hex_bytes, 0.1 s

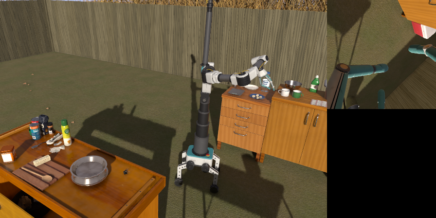R 987 813 2186, 50 85 -14, 82 -52 -22, 78, tips 0 8 193, 56 33 200, -56 32 199. Base. Camera 2081, 0 42 91, 100 -1 0

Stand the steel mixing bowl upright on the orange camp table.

8008008008008008008CB80080080080080080080080080094677B8B6
